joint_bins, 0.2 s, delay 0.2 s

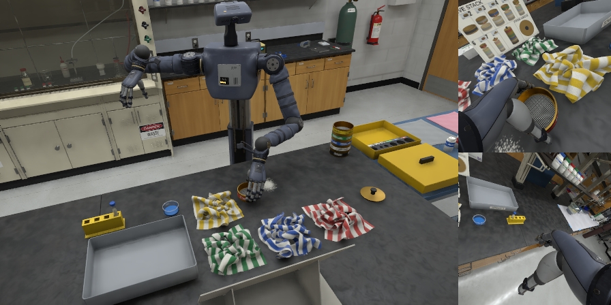R joints 78 83 -52 128 -106 92 -124, 440 -370 402, 0 0 -100, 96 -27 0, 96, tips 15 -12 123, 21 106 124, 4 106 125, -13 107 122, -28 104 102. L joints 14 24 -26 97 15 -59 49, 562 166 36, 8 -32 -94, -97 -23 -1, 96, tips 15 16 121, 21 -107 124, 4 -106 125, -12 -106 121, -28 -106 101. Torso joints 867. Base. Camera 1608 365 899, -82 -22 -52, -22 97 -5

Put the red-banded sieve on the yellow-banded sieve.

128 127 128 128 128 128 128 255 128 128 128 128 128 128 128 128 128 128 128 128 128 128 128 128 128 128 127 128 128 128 238 128 120 130 128 130 129 128 129 129 128 128 128 128 128 128 128 128 128 128
